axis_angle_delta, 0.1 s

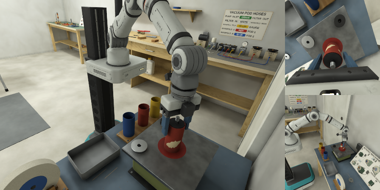R 656 -333 213, 0 0 -100, 49 87 0, 70. Base. Camera 791 -710 549, -51 70 -50, 79 61 5

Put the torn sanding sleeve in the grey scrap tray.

position: 0.0 0.0 0.0; gripper: 6.7
base: 0.0 0.0 0.0
